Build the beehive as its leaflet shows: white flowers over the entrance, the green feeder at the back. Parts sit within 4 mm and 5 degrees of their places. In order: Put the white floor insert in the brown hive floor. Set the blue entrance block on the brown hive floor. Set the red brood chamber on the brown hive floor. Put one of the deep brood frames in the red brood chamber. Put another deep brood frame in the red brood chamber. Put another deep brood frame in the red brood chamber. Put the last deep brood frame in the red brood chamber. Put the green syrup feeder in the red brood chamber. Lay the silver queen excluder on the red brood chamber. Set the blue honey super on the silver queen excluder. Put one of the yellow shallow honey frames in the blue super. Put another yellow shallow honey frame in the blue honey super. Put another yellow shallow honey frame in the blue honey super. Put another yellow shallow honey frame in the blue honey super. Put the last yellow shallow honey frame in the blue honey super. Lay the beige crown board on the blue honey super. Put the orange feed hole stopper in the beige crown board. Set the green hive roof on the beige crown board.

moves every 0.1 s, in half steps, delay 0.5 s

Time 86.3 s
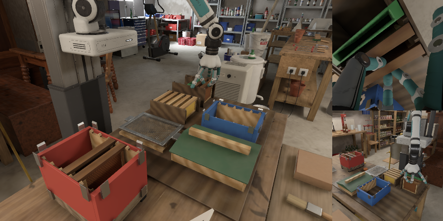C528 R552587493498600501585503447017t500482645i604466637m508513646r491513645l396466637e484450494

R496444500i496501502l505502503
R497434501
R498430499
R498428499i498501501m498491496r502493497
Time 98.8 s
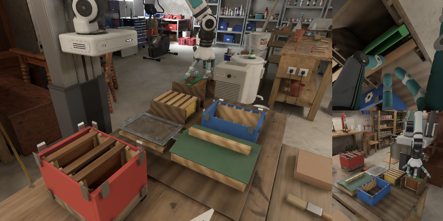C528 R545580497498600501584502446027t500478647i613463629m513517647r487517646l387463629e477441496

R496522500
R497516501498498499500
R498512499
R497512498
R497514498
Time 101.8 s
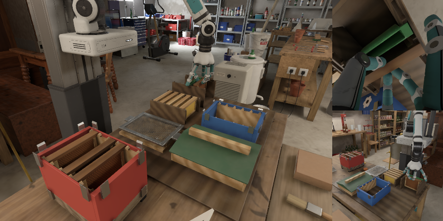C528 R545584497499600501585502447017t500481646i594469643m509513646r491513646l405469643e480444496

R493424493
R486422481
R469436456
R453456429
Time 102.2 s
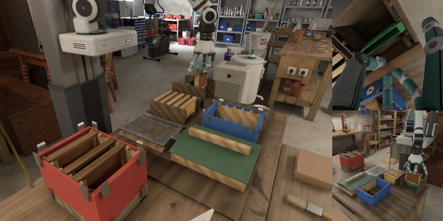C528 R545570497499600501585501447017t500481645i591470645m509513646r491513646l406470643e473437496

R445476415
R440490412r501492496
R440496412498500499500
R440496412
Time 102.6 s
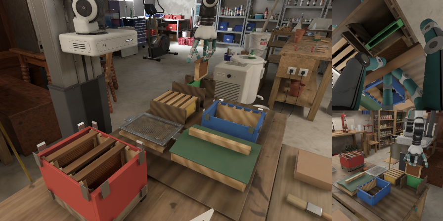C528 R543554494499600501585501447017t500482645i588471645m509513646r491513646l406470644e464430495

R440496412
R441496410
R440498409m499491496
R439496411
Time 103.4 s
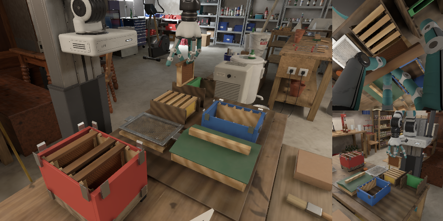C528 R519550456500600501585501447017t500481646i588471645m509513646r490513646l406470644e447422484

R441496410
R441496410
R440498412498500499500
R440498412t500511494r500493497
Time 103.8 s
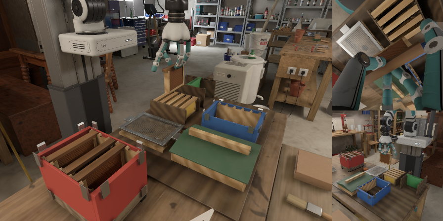C528 R507549436500600501585500447017t500481646i588471645m510512646r490512646l406470644e442420478

R439496413
R440496412
R440496412497500501500
R440496412
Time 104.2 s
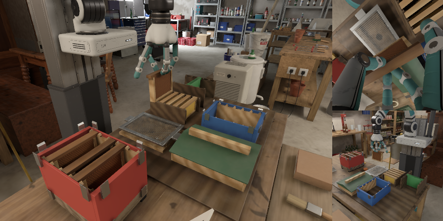C528 R495549416501600501585500447017t500481646i588471645m510512646r490512646l406470644e438421472

R441496414
R442496413
R442498413498500499500
R440498412
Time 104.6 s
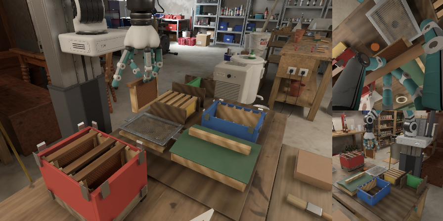C528 R482548396501600500585499447017t500481646i588471645m510512646r490513646l406470644e436423464

R439498413
R441498414
R445498419m500491496
R449498427
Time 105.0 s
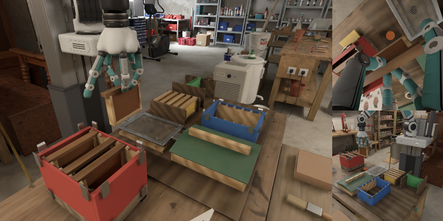C528 R470548376502600500585499447017t500481646i588471645m510512646r490513646l406470644e433427454

R463502447
R476506468
R490504486
hold
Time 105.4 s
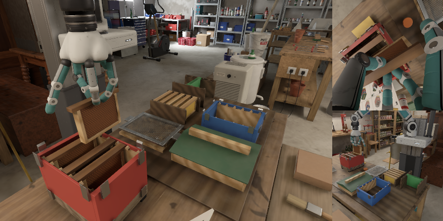C528 R457548356502600500585498448017t500481646i588471645m510512646r490513646l406470644e430434442

hold
R498496503498500499500
Rr499493498
hold
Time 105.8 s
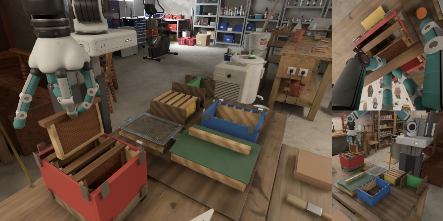C528 R450550345502600500585498448017t500481646i588471645m510512646r490513646l406470643e428440434

hold
hold
R501496506
R502496508
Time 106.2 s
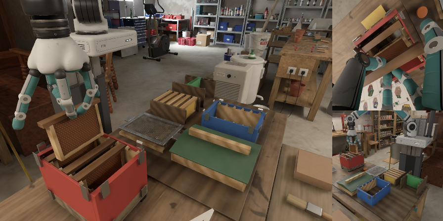C528 R450550345502600499585497448017t500481646i588471645m510512646r490513646l406470644e428441434

hold
hold
Rm500492497r499492497
hold
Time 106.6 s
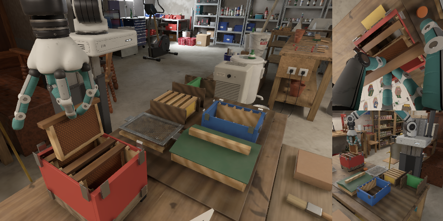C528 R450550345502600499585497448018t500481645i588471645m510512646r490513646l406470644e427441434

R499502502499502502500
R499514502499502509500t500512494
R501526503500502512500
R501536503500502507500
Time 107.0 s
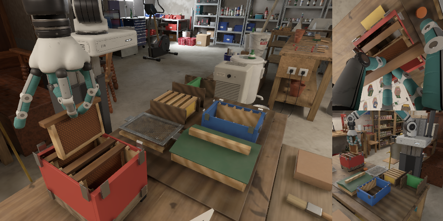C528 R450549345502600499585497448018t500481645i588471645m510512646r490513646l406470644e428440435

R498544503
R498548503
R498552503
R501552503
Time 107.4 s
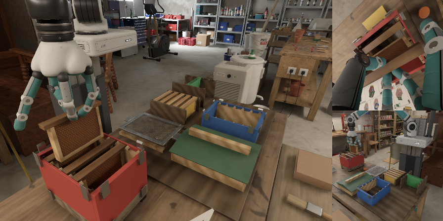C528 R450552345498600499585501447018t500482645i588471645m510513647r490513646l406470644e428441434

R501548503
R501536503
R498524503
R498518503
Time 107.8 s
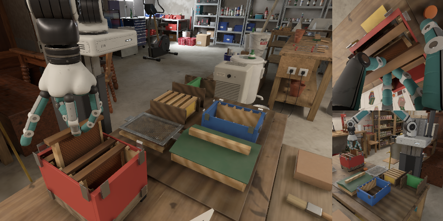C528 R450562345496600499584503446018t500482646i588471645m510513647r490513647l406470644e430445430

R498514503
R501512503
R501508503
R499504502
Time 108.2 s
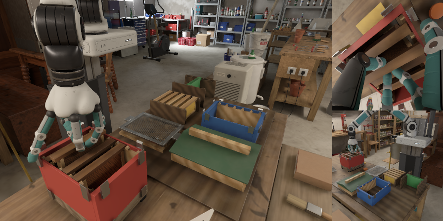C528 R450573345496600499584503446018t500482646i588471645m510513647r490513647l406470644e431451426

hold
hold
R501500503t500510494m500494497r500494497
Rt500504498m500498499r500497499
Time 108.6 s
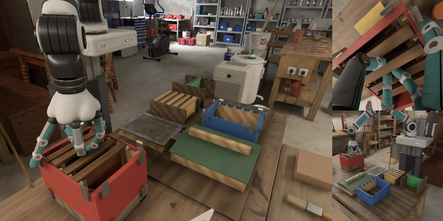C528 R450576345496600499584503446017t500481646i588471645m510512647r490513646l406470644e432452425

R499498502t500499500m501500500r499500500
R499496502m501501500r499501500
R501492503r499501500
R501484503t500500499m501502500r499501500
R500468504t500498499m502503500r498502500
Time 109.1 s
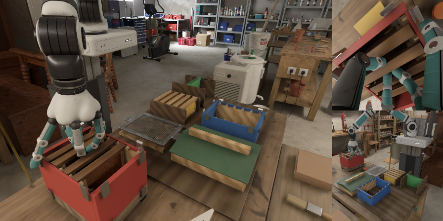C528 R450576345497600499584502446017t500481646i588471645m510512646r490513646l406470644e432452425

R501454510t500494500i506498497m504506500r495506500l496499497
R514442530i513496493m504506500r496506500l490497493
R529442554t500501501i513496492m501502500r499502500l486495490
R543466578i513496492l488496491
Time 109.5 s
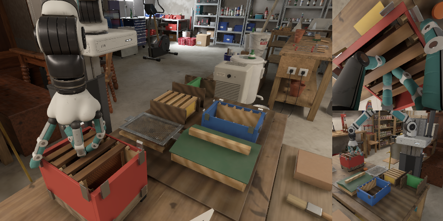C528 R450576345496600499584502446020t500479646i588471645m510513646r490514646l406470644e432452425

R549494591i512496492l490497492
R553506596501500498500t500502500i509497493l494498495
R553508596i507498494l496498496
R553510596l498499498
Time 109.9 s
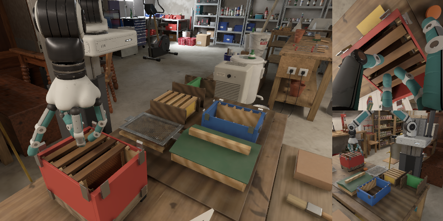C528 R452567348496600499584502446031t500475646i593469643m514517646r486518646l403469641e431446430

R553510596501500498500
R553508596l497499497
R553508596499500497500
R553510596
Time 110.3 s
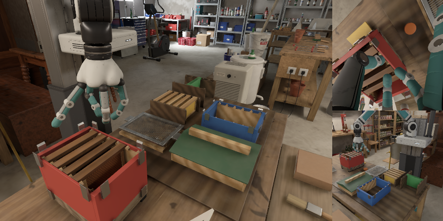C528 R462564366497600498584502446028t500478646i609464633m513517646r487518646l389464631e435436441

R551510595
R552510593
R554510594502498497500
R553510596
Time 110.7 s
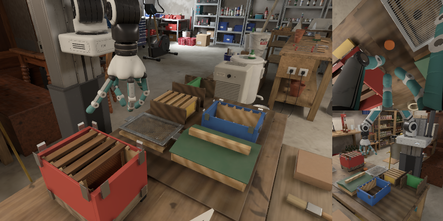C528 R474566388497600498584502446027t500479646i611464631m513517646r487517646l390464631e439431451

R551508595
R552508593501500498500
R552510593
R552510593500500496500
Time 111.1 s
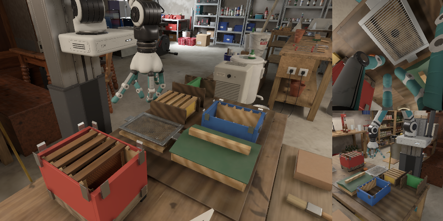C528 R486568408498600498584501446027t500479646i611464631m513517646r487517646l388464630e444428460

R551510595
R551508595
R554510594
R555510592
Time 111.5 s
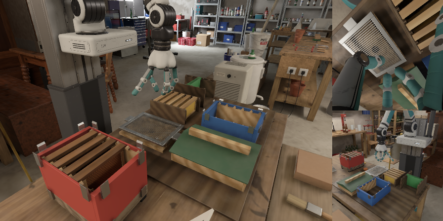C528 R497571430499600498584500447027t500479646i611464631m513517646r487517646l388463630e449427468

R552510593502500497500
R552508593
R552508593
R552510593501500498500
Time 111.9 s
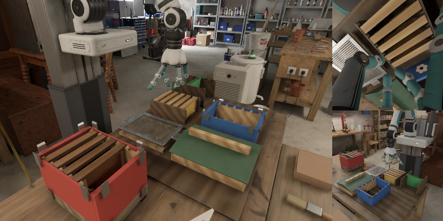C528 R509573451500600497584498446027t500479646i611464631m513517646r487517646l388463630e455427477

R551510590
R549508586502498497500
R545508581
R534506562501500498500
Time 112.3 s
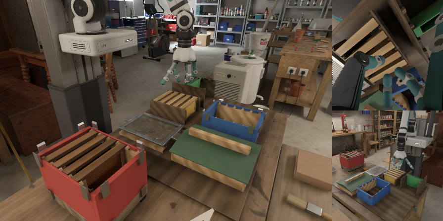C528 R521576472501600497584498446027t500479646i611464631m513517646r487517646l388463630e462430485

R520502539
R508500517
R501498503501500498500
hold
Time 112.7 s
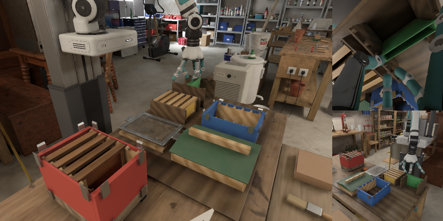C528 R534578495502600498585497447027t500479646i611464631m513517646r487517646l388463630e471435497

hold
R498498499
hold
R497498498
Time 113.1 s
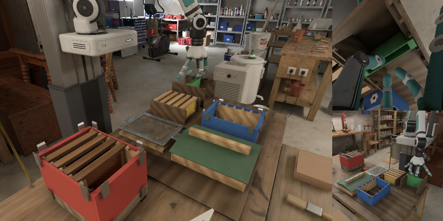C528 R538580502502600498584497447027t500479646i611464631m513517646r487517646l388463630e473437500

R496498495
hold
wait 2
R496510500
R494520501
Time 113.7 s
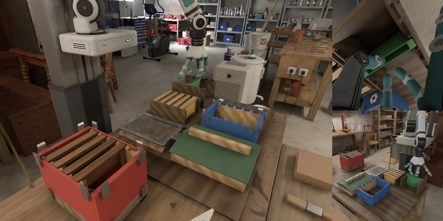C528 R538580502503600498584496447027t500479646i611464631m513517646r487517646l388463630e472437500

R496520500
R496516500
R497514498
R498512499
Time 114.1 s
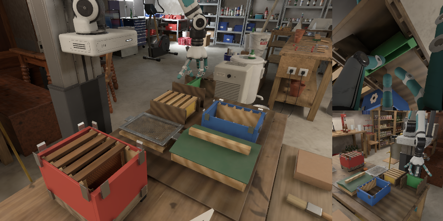C528 R538580502503600498584496447027t500479646i611464631m513517646r487517646l388463630e472437499

R498512499
R497512501
hold
hold
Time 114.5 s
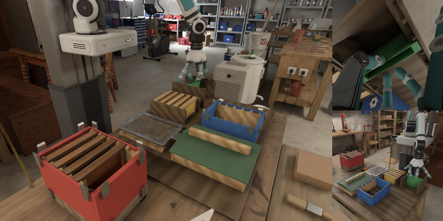C528 R537585502503600498584496447027t500479646i611464631m513517646r487517646l388463630e475440500

R497498498t500501500m499500500r501499500l499500499
Rt500505500m497497500r503497500
hold
Rt500505500m497497500r503497500
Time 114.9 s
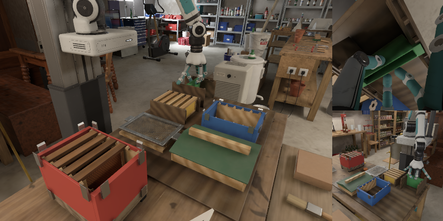C528 R537587502503600498584497447027t500479646i611464631m513517646r487517646l388463630e477441500

Rt500500499m497496500r500499500
Rt500503498m499498499r501498499
Rt500508496i499500501m497495497r503495497l501500500
Rt500512494i495501504m496493495r506492495l504501503
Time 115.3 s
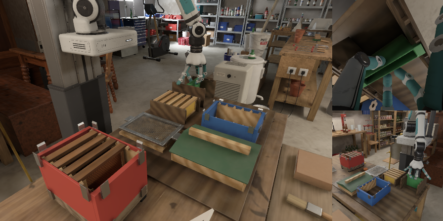C528 R537587502503600498584496447023t500481647i611464631m512516646r488516646l389464631e477441500

Ri493502506l506502505
Ri493502506m496492495r505492495l505502504
Ri494502505l503501502
Ri495502504r504492496l502501501
hold
R497496501
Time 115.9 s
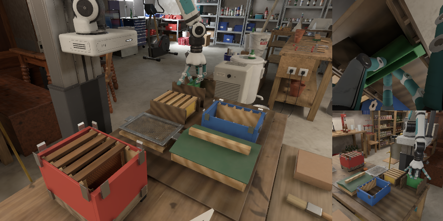C528 R537588502503600498584496447019t500483646i610464632m510515646r490515646l393465634e477441500

R497486501
R498474499i499501501m497493496r503492496l496499497
R497458498
R497444498
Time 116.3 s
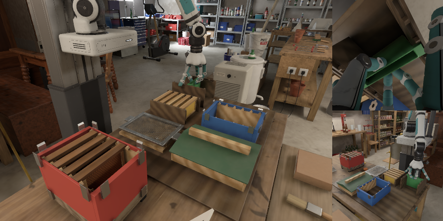C528 R537588502503600498584496447018t500483646i603466638m510514646r490515646l402468641e477441500

R498434499
R496430500
R496428500
R497426498
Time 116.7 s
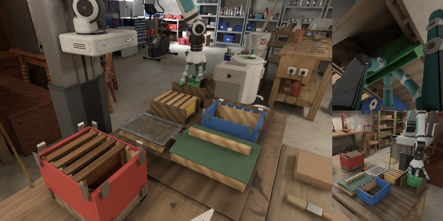C528 R537585502503600498584496447018t500483646i601467639m510514646r490515646l405469643e475440500

R493420488
R488418474
R476436444502500501500
R464462415
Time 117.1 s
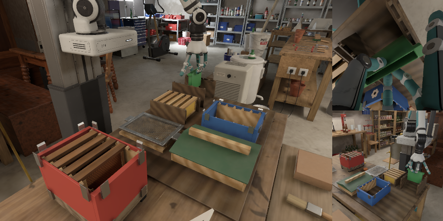C528 R537572502503600498584496447018t500483646i600468640m510514646r490514646l405469643e467432499

R459482402
R458490399
R458494399
R458494399499500502500
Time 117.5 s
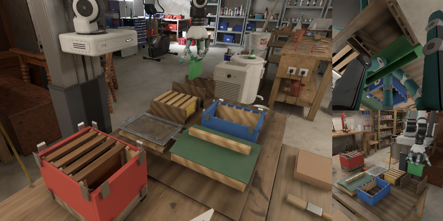C528 R536555499503600498584496447018t500483646i600468640m510514646r490514646l405469643e457425497

R456492398
R456492398m498492497r503491496
R458494399499500502500
R458494399
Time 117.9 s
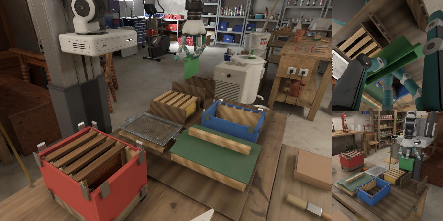C528 R529549479503600499585497447018t500483646i600468640m510514646r490514646l405469643e449422491

R458494399
R458492399500500500500
R458492399
R456494398499500502500
